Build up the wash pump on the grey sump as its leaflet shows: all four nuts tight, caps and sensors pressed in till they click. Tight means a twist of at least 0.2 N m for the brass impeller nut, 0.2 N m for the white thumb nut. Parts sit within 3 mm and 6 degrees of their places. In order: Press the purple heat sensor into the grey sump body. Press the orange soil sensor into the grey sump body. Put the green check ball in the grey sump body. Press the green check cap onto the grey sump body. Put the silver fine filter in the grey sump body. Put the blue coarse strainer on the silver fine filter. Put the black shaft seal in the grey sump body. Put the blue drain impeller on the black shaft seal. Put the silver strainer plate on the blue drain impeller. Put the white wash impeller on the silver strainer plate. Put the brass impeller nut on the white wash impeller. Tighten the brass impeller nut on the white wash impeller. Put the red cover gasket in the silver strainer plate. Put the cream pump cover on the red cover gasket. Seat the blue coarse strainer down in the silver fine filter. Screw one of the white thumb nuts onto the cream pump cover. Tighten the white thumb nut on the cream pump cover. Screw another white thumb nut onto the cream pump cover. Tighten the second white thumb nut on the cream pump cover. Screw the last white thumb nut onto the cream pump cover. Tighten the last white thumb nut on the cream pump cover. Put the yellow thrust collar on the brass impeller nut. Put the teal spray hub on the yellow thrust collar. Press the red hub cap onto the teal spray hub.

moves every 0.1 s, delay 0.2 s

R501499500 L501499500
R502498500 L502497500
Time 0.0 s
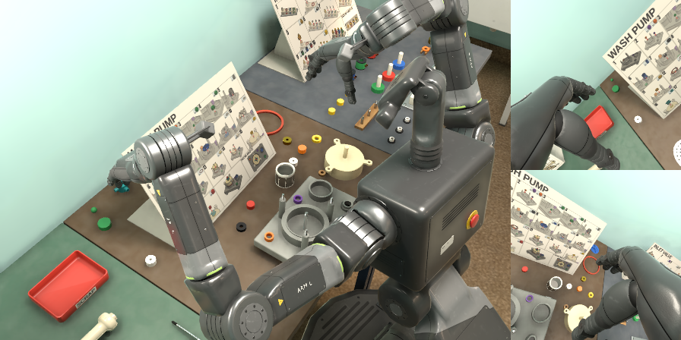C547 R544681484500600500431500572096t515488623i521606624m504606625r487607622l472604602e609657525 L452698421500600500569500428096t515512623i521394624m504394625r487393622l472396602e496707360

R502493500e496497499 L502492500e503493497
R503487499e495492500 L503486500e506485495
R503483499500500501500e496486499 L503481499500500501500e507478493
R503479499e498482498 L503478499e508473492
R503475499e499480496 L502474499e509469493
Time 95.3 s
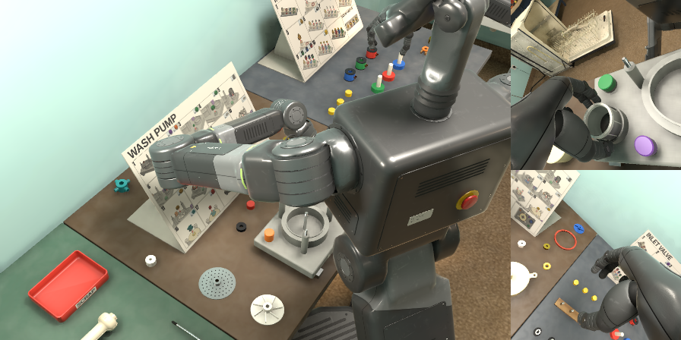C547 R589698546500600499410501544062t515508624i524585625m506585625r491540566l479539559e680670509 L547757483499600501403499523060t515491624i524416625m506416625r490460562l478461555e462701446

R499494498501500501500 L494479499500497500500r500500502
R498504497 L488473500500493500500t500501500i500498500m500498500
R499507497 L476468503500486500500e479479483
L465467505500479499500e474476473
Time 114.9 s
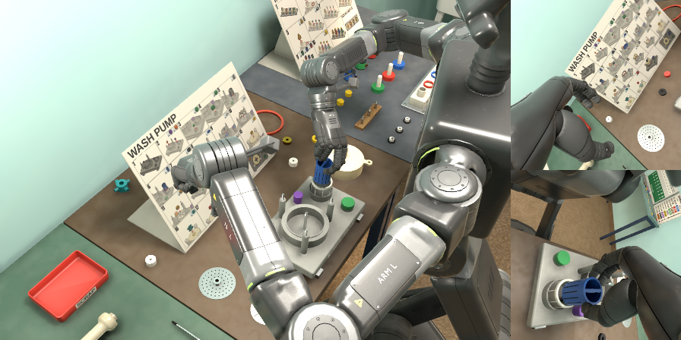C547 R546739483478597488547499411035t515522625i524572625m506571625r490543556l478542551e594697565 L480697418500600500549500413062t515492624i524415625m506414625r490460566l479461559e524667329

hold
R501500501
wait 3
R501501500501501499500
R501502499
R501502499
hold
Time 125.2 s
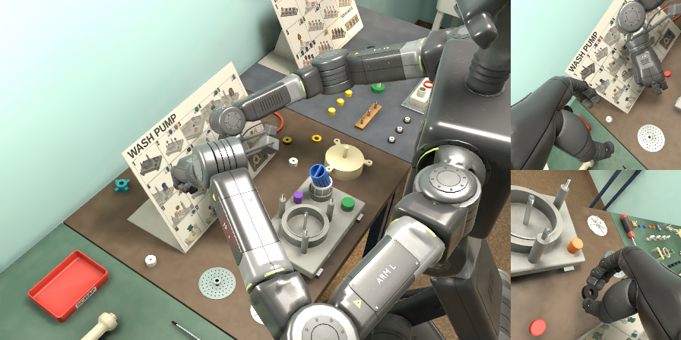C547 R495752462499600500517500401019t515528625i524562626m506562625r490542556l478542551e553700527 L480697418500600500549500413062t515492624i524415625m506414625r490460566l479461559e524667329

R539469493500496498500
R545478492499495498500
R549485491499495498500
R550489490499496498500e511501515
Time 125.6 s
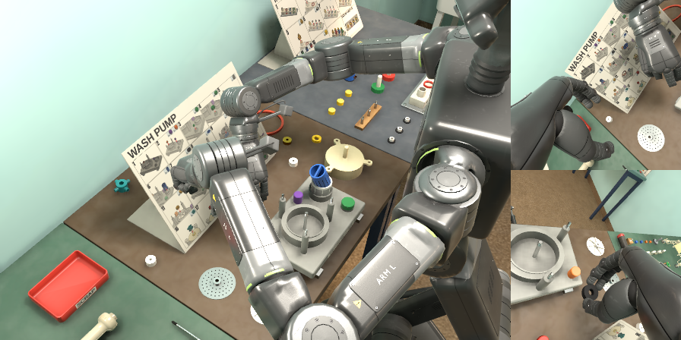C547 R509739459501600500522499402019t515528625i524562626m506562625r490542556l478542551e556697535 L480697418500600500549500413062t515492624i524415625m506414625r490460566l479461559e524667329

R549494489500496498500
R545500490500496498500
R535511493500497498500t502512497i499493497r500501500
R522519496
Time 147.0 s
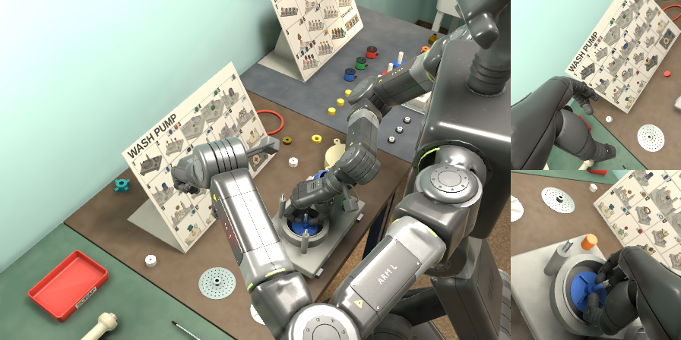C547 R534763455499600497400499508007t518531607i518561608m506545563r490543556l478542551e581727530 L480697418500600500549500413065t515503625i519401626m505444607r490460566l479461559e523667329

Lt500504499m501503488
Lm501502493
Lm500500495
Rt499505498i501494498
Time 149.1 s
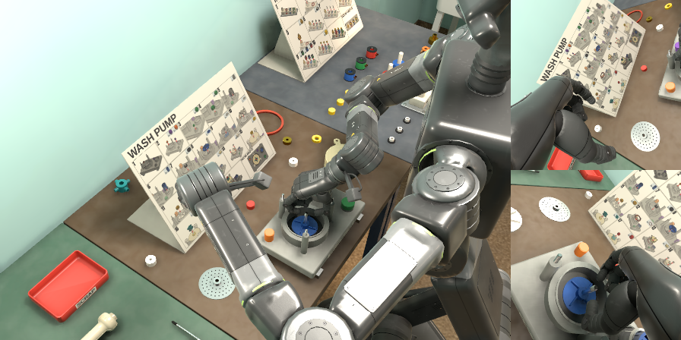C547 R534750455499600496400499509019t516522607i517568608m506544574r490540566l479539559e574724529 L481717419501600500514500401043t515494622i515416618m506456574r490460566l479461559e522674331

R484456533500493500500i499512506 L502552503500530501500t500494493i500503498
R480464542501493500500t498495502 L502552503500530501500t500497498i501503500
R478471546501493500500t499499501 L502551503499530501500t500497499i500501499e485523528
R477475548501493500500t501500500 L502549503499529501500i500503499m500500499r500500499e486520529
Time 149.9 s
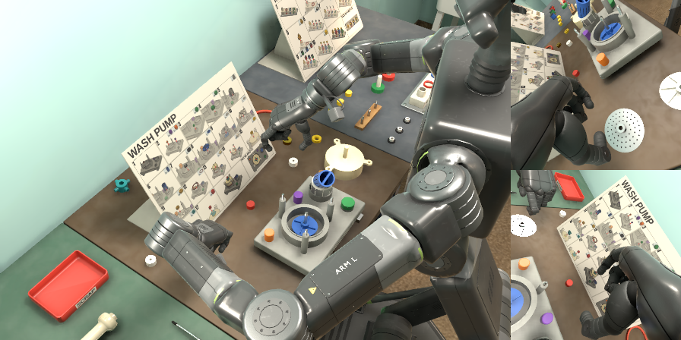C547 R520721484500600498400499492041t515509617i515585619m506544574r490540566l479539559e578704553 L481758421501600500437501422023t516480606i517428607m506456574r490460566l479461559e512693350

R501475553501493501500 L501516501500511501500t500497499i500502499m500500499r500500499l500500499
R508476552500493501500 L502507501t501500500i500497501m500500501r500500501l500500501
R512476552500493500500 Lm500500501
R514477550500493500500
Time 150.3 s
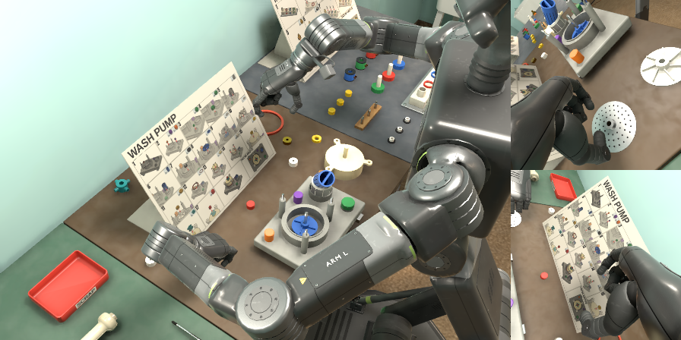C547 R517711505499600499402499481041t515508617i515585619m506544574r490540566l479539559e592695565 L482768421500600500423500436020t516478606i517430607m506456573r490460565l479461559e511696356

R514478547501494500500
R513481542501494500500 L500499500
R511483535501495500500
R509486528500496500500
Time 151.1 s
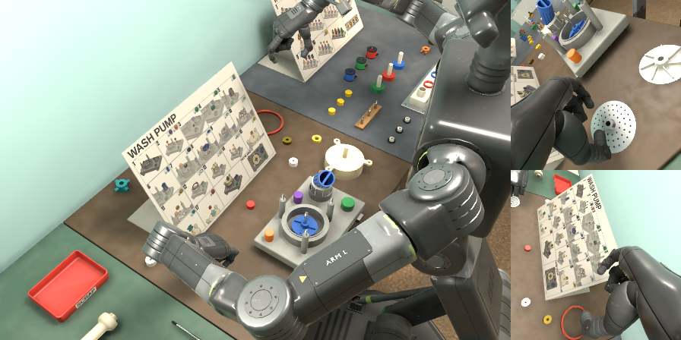C547 R525697535499600499406499466041t515508617i515585619m506544574r490540566l479539559e612684573 L482768421500600500423500436021t517478606i517427608m506456574r490460566l479461560e511696356

hold
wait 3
L500498499
R501499499
L500499499
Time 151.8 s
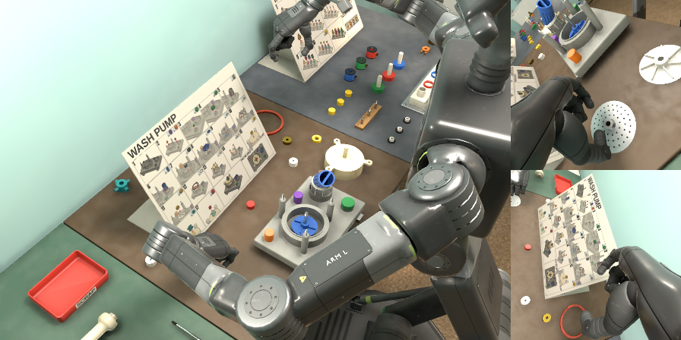C547 R525697535499600499406499466041t515508617i515585619m506544574r490540566l479539559e612684573 L482768421500600500423500436021t517478606i517427608m506456574r490460566l479461560e511696356

hold
L501500499t500498500i500502500
L501509499500501500500t500499500
L501519499t500496500i500504499m500500498r500500498l500500498
L501522500t500499500i499500500m500501500r499500500l501500500
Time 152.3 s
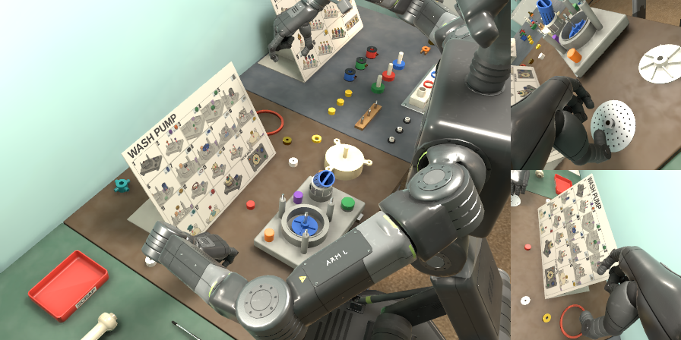C547 R525697535499600499406499466041t515508617i515585619m506544574r490540566l479539559e612684573 L481769421500600500423500436020t517477606i517429608m506456574r490460566l479461560e511697357

L500517500499500500500t500497499i500503499m500500499r500500499l500500499
L501510500t500501500i500501500m500500501r500500501l500500501
Lt500499500i500502500
Lt500496500i501505499m500500498r500500498l501500498
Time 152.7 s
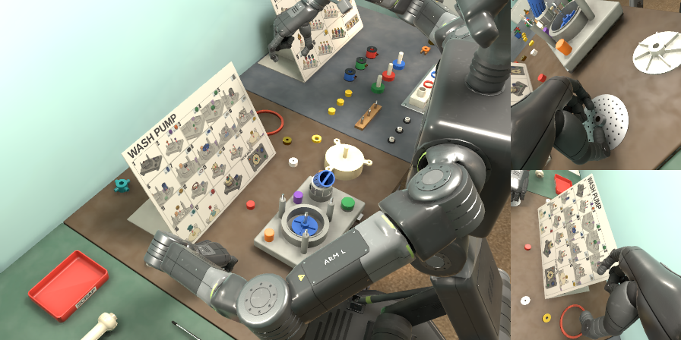C547 R525697535499600499406499466041t515508617i515585619m506544574r490540566l479539559e612684573 L481777421501600499423500436016t517475605i517431607m506456573r490460565l478461559e511701360

Lt500500501i500501500m500500501r500500501l501500500
L500499499t500497499i500503499m500500499r500500499l500500499
Lt500498500i500503501m500500502r500500501l500500501
Lt500496500m500500501l500500501
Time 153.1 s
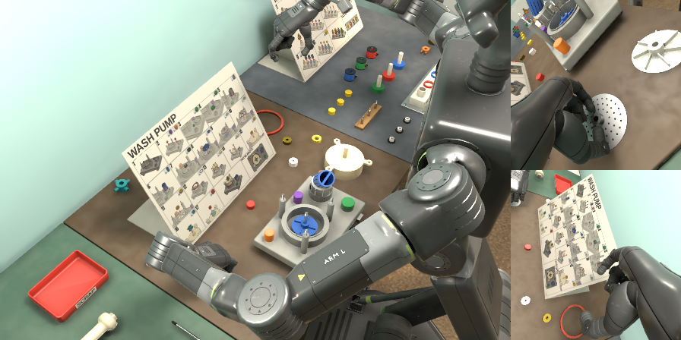C547 R525697535499600499406499466041t515508617i515585619m506544574r490540566l479539559e612684573 L482777421500600499423500436013t517473606i517434607m506457573r490460566l479461559e511701360

Li500504501r500500501
Lt501497500i501505500
Lt501497500i501505500
R501499499 Lt500497500i500499500
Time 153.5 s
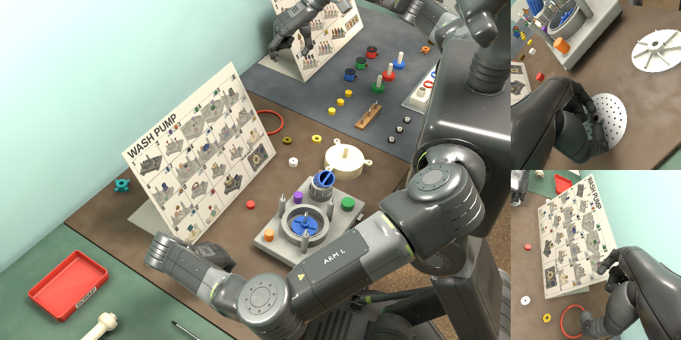C547 R525697535499600499406499466041t515508617i515585619m506544574r490540566l479539559e612684573 L481777421500600499423500436007t517469606i518438608m506457574r490460566l479461560e511701360

Lt500500499i500502499
Lt501496498i501506497m500500497r500500498l500500498
Lt501493496i502510495r500500497l501500497
Lm500500497r500500497
Lt500491497i501510496m500500497r500500497l501499497
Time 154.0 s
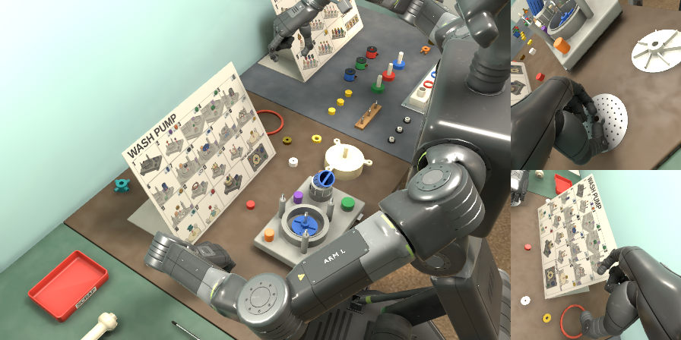C547 R525697535499600499406499466041t515508617i515585619m506544574r490540566l479539559e612684573 L481777421500600499423500436005t518468606i519440608m506457572r490460564l479461558e511701360

Lm500500497r500500497
Lm500500497r500500497l500500498
Li502510495m500500497r500500497l500500498
hold
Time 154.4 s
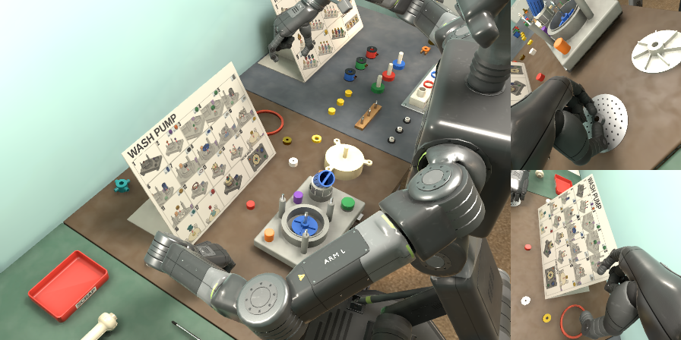C547 R526697535499600499406499466041t515508617i515585619m506544574r490540566l479539559e612684573 L481777421500600499423500436004t517468606i518440608m506457568r490460561l479460555e511700360

Lt501491496m500500497r500499497l500499498
L501499500
L501497500
L501494500m500499498r500499499l500499499
L500492499
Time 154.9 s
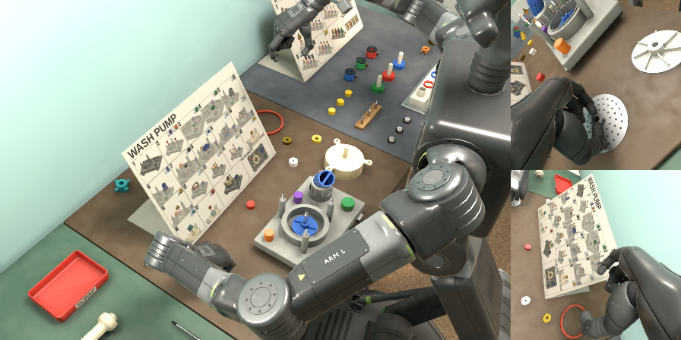C547 R525697535499600499406499466041t515508617i515585619m506544574r490540566l479539559e612684573 L481777421500600499423500436004t517468606i518440608m506457565r490459557l479459552e511700360

L500489499
L501488499t500494496i501506496m500499499r499499499l500499499
L501487500t501495497i501505497e498492496
L501487500t501494496i502506496r499499499e498492496
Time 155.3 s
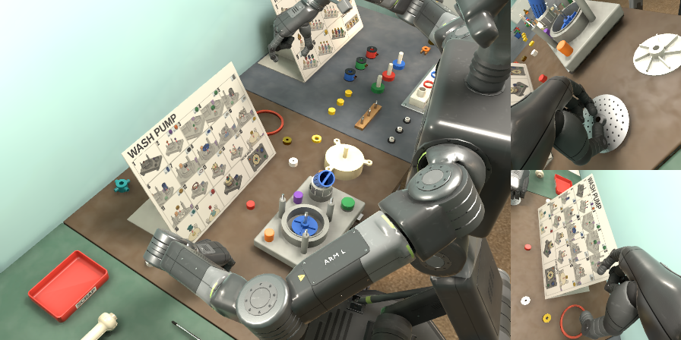C547 R525697535499600499406499466041t515508617i515585619m506544574r490540566l479539559e612684573 L481774421500600499423500436004t517468607i518441608m506456563r490458557l478459552e511699358

L500491500t501493496i502508496e498494498
L501496499i501509495r500499500
Lt500491495
hold
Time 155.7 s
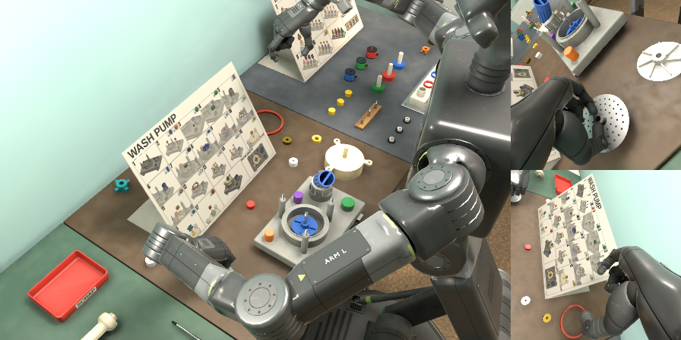C547 R525697535499600499406499466041t515508617i515585619m506544574r490540566l479539559e612684573 L481770421500600499423500436005t518468607i519440608m506455562r490458556l478458551e510697357

L501497500i502509495
L501486500
L502472501
L512463507
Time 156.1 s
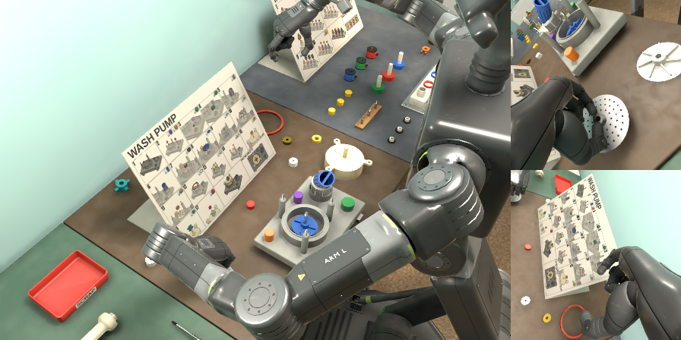C547 R525697535499600499406499466041t515508617i515585619m506544574r490540566l479539559e612684573 L482769421500600499423500436005t517467607i518440608m506455562r490457556l478458551e510696357

L525462514
L536467521
L541472525501500499500
L544478527e499495499
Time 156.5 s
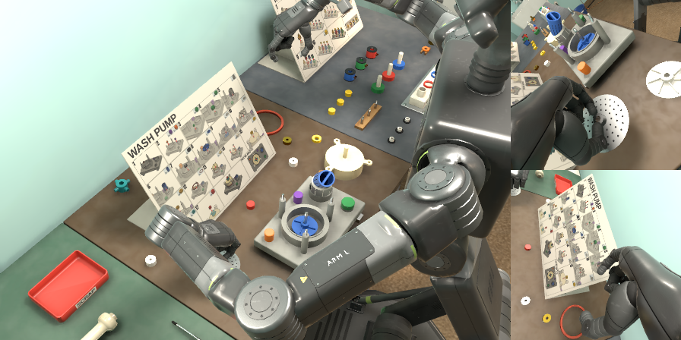C547 R525697535499600499406499466041t515508617i515585619m506544574r490540566l479539559e612684573 L488756425500600499423499437005t517467607i518440608m506455562r490457556l478458551e511691352

L544480527
L545480528
L546480528
L545480527
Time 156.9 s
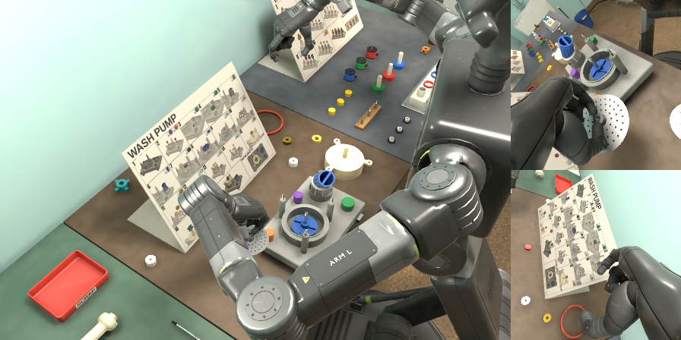C547 R525697535499600499406499466041t515508617i515585619m506544574r490540566l479539559e612684573 L505747436500600500423500437005t517467607i518440608m506455562r490457556l478458551e510690353

L546481527501500499500
L544486527e491501520
R501499499e501497501 L542492526
L531507519500500499500
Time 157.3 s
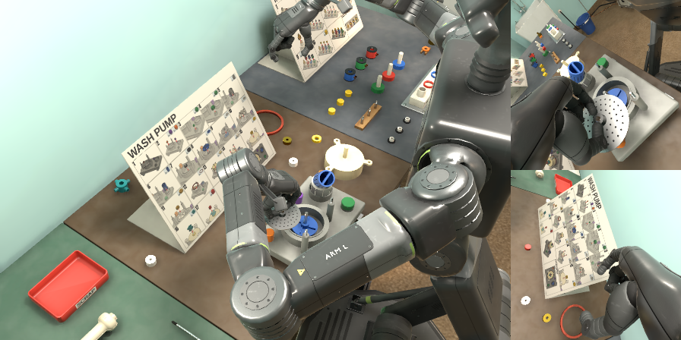C547 R525697535499600499406499466041t515508617i515585619m506544574r490540566l479539559e611684573 L523739448501600500423501437005t517467607i518440608m506455562r490457556l478458551e507691359

L519521511
L508527503
L503523500
L500513498
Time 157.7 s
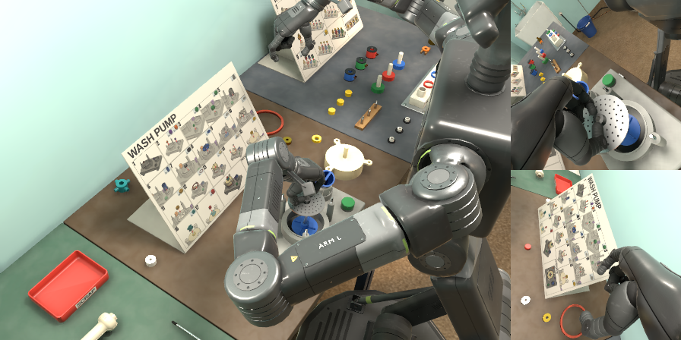C547 R526698535499600499406499466041t515508617i515585619m506544574r490540566l479539559e612683573 L534744455502600499423501437005t517467607i518440608m506455562r490457556l478458551e506695366

L500505498
hold
L501499499
hold
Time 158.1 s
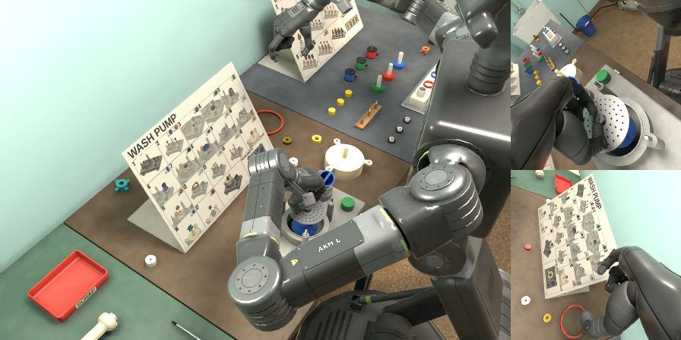C547 R526698535499600499406499466041t515508617i515585619m506544574r490540566l479539559e612683573 L535749455502600500423501437005t517467607i518440608m506455562r490457556l478458551e507697365

L500500498
L499502497500500499500
hold
L500501499
L500501499
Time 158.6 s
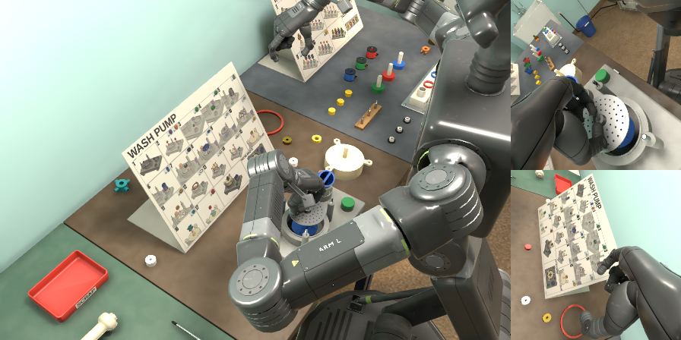C547 R526698535499600499406499466041t515508617i515585619m506544574r490540566l479539559e612683573 L534750454503600500423502437005t517467607i518440608m506455562r490457556l478458551e508697365

L500502499
L500502499
L501502499
L501502499
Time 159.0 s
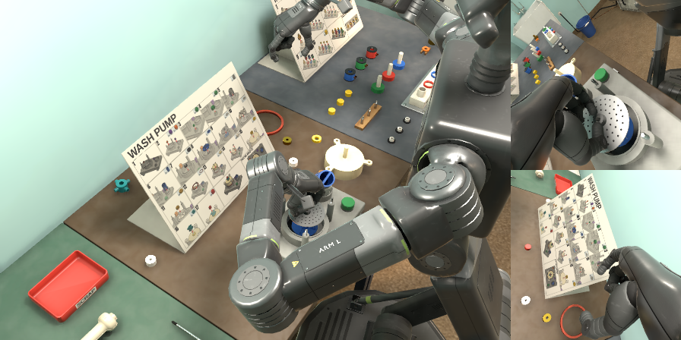C547 R526698535499600499406499466041t515508617i515585619m506544574r490540566l479539559e612683573 L534751454503600500423502437005t517467607i518440608m506455562r490457556l478458551e508698365

L501502499
hold
L501500499
hold
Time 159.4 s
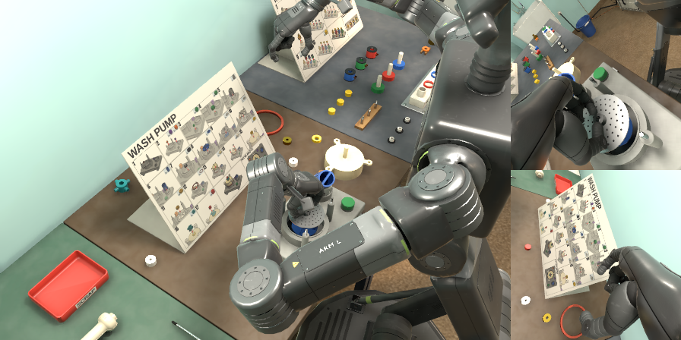C547 R526698535499600499406499466041t515508617i515585619m506544574r490540566l479539559e612683573 L534752454503600500423502437005t517467607i518440608m506455562r490457556l478458551e508698365

hold
L501504499
L501510499
L501515499
L501515500
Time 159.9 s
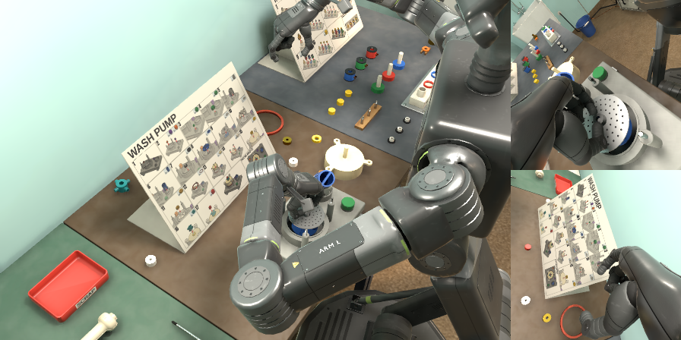C547 R526698535499600499406499466041t515508617i515585619m506544574r490540566l479539559e612683573 L534754454503600500423502437005t517467607i518440608m506455562r490457556l478458551e508699365

L501512500
L501509500
hold
L501501499
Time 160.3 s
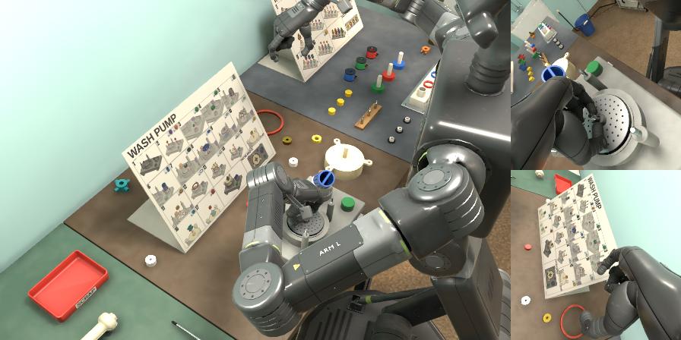C547 R525698535499600499406499466041t515508617i515585619m506544574r490540566l479539559e612683573 L534760454503600500423502437005t517467607i518440608m506455562r490457556l478458551e510702365

hold
hold
Lt501495498i501505498
Lt500499500i500501500
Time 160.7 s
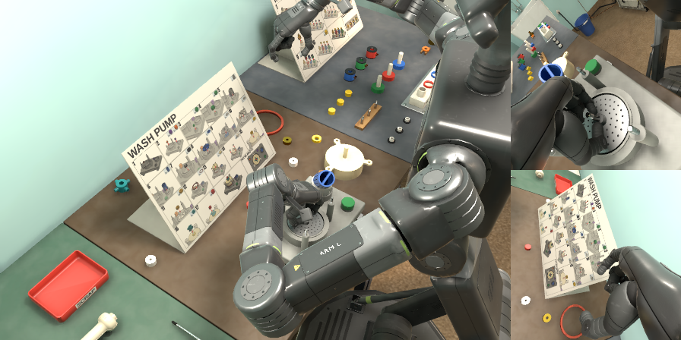C547 R526698535499600499406499466041t515508617i515585619m506544574r490540566l479539559e612683573 L534760454503600500423502437005t517467607i518440608m506455562r490457556l478458551e510702365

Lt500501500i500499500
Lt500502500i500498500
Lt500503501i500497500
Lt500505500i499494500m500501502r500501502l500501501
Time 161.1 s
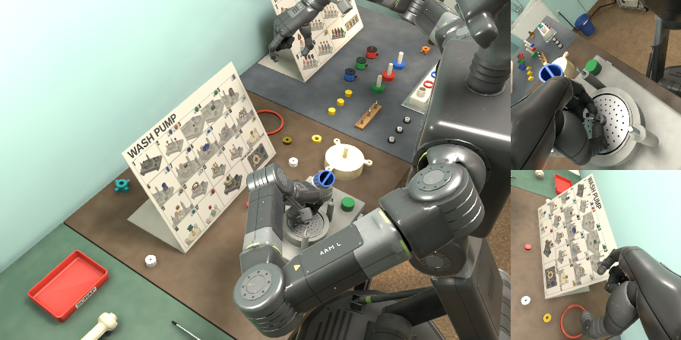C547 R526698535499600499406499466041t515508617i515585619m506544574r490540566l479539559e612683573 L534760454503600500423502437006t517469607i518440608m506455562r490457556l478458551e510702365

Lt500505500i499494499m500501507r500503503l500501502
Lt500503499m500502507r500502506l501502505
Lm500501507r500500504l501501503
Lm500500505r500500503l501502505
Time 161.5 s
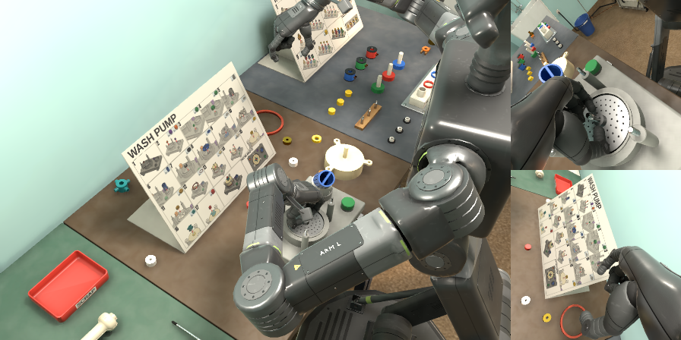C547 R526698535499600499406499466041t515508617i515585619m506544574r490540566l479539559e612683573 L534760454503600500423502437014t517474607i518433608m506456568r490460559l478459553e510702365

L500496499m500500504r500500502
L500491499r500500502l500501504
L500482499m500500501r500500502l500500502
L501472499r500500502e494486499
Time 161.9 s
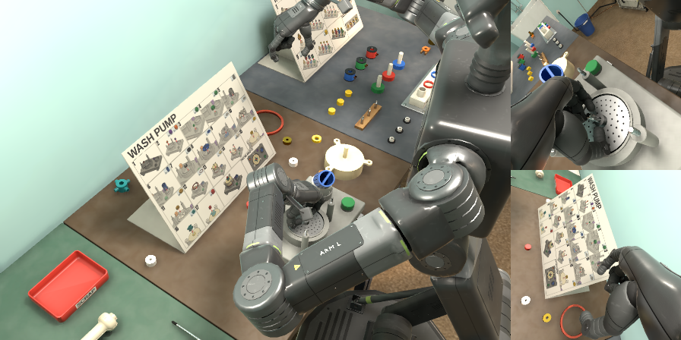C547 R526698535499600499406499466041t515508617i515585619m506544574r490540566l479539559e612683573 L534759454503600500423502437014t517474606i518433607m506457574r490459563l479461558e509701365

L501461499t499505500i499494500r500500502e492481499
L500453498t499506500e491478499
L497451492e493477493
L492456480500502500500
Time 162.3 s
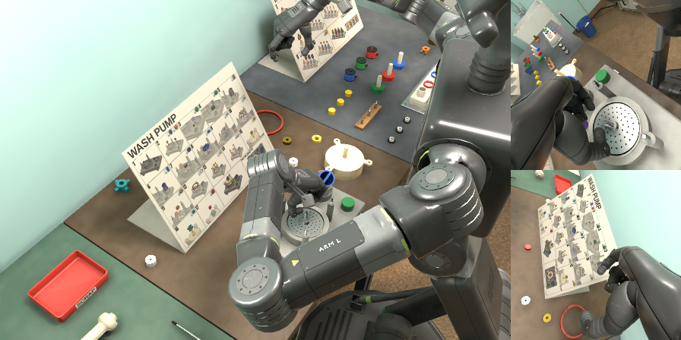C547 R526698535499600499406499466041t515508617i515585619m506544574r490540566l479539559e612683573 L534744454503600500423502437020t517478606i517428608m506457574r490459566l478461559e507695365

L486471467500505500500
L482493457500506500500
L479510452500506500500
L479518452500506501500
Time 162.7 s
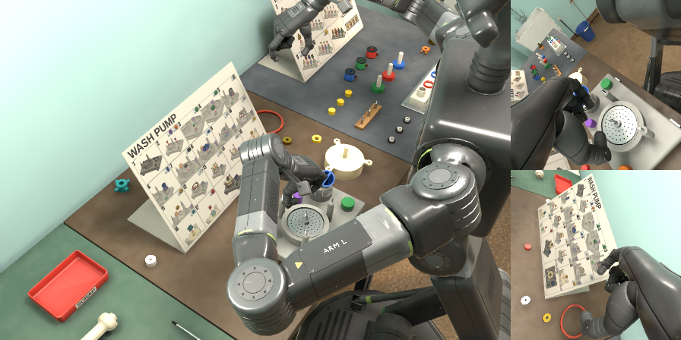C547 R526698535499600499406499466041t515508617i515585619m506544574r490540566l479539559e612683573 L529733443502600500420502441023t517480606i517427608m506457574r490459566l478461559e508687354

L479519453500507501500
L479520453499507501500e517493473
L479521454499507501500e516492476
L479523455500507501500
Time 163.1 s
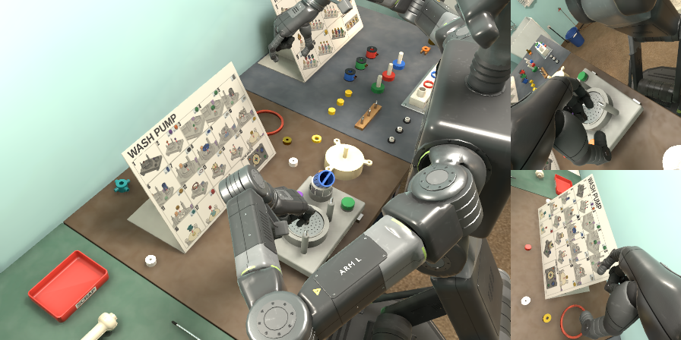C547 R526697535499600499406499466041t515508617i515585619m506544574r490540566l479539559e612683573 L521740424501600500415501448023t517480606i517427608m506457574r490459566l478461559e516686341

L482527459500506501500
L484532464500506501500
L489535474499505501500
L494536486
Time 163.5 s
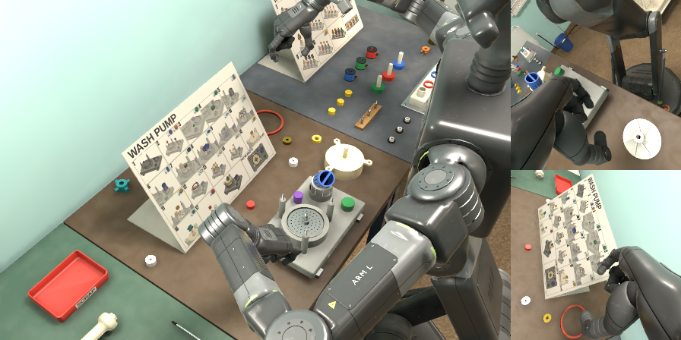C547 R526697535499600499406499466041t515508617i515585619m506544574r490540566l479539559e612683573 L513752407500600501410501456023t517480606i517427608m506457574r490459566l478461559e522685333

L499533496
L500527500500500500500
L500517501
hold
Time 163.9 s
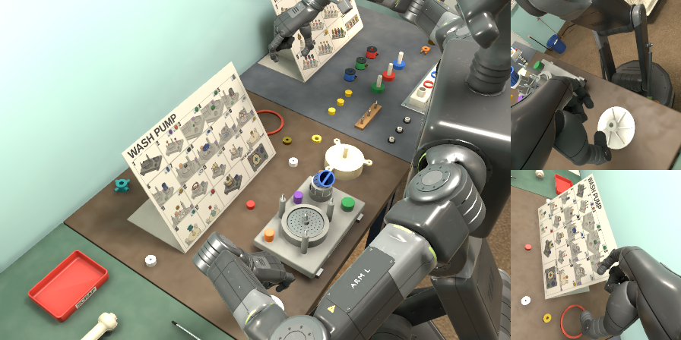C547 R526697535499600499406499466041t515508617i515585619m506544574r490540566l479539559e612683573 L511765403500600500409500458023t517480606i517427608m506457574r490459566l478461559e522690335

hold
hold
hold
hold
hold
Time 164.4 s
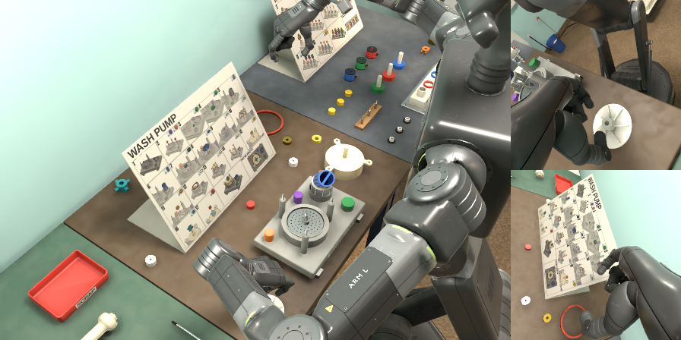C547 R526697535499600499406499466041t515508617i515585619m506544574r490540566l479539559e612683573 L511767404500600500409500458023t517480606i517427608m506457574r490459566l478461559e522691336

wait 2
L500510501t500499500i500501500
L500520501t500496499i500503499m500500499r500500499l501500499
L501522501499501500500t500498500i500502500m500500501r500501500l501500500e496508508
L501517500t500498500i500502500m500499500
Lt501495499i501505499m500500498r500500498l500500499
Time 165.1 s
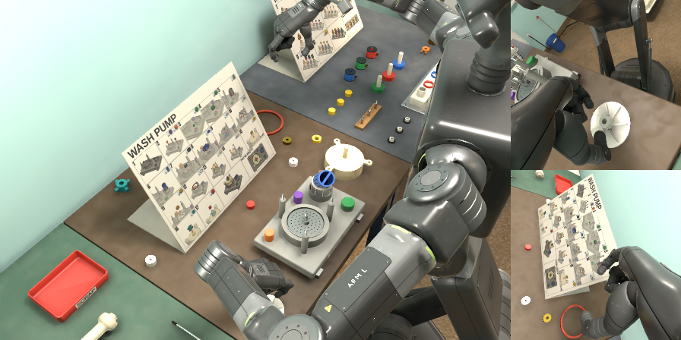C547 R526697535499600499406499466041t515508617i515585619m506544574r490540566l479539559e612683573 L511772404500600500409500458020t517478606i517429607m506457574r490459565l479461559e522693338

L501502500t500501500i500501500m500499500r500500501l500500501
Lt500497499i500504499m500500499r500500499l500500499
Lt500501501i500501501m500500502r500500501l500500501
Lt500497501i500504501
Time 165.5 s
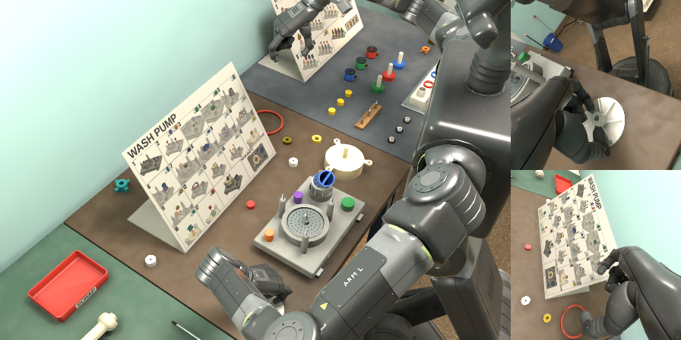C547 R526697535499600499406499466041t515508617i515585619m506544574r490540566l479539559e612683573 L511776404500600500409500459016t517475606i517432607m506456573r490460565l479461559e521694339

Lt501497501i501504501m500500501r500500501
L500500499t501496500i501505500
Lt501496500i501505500
Lt500497500i500505500
L501499500t500497500i500505500
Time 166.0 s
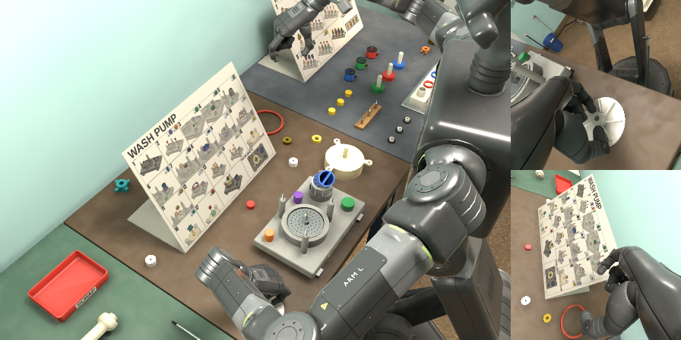C547 R526697535499600499406499466041t515508617i515585619m506544574r490540566l479539559e612683573 L511776404500600500409500459010t518472607i518437608m506456574r490460566l479461560e521694339

Lt500500499i500502499
Lt500496497i501505496m500500497r500500498l500500498
Lt501492496i502508495r500500497l501500497
Lm500500497r500500497
Lt501491496i502510495m500500497r500500497l501499497
